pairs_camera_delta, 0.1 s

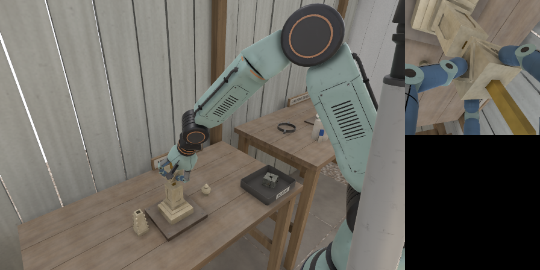R -92 135 837, -29 62 73, -55 -73 41, 44, tips 0 -15 145, 33 19 146, -33 18 146. Base. Camera 720, 0 -89 -46

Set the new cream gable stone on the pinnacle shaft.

position x=+0 y=+18 z=+9 rotation rx=+0.1 ry=-0.1 rz=+0.1 grip=-15 thumb thumb_x=+0 thumb_y=+13 thumb_z=-6 index index_x=-31 index_y=-10 index_z=-12 middle middle_x=+31 middle_y=-11 middle_z=-13 | base forward=+0 left=+0 turn_left=+0.0
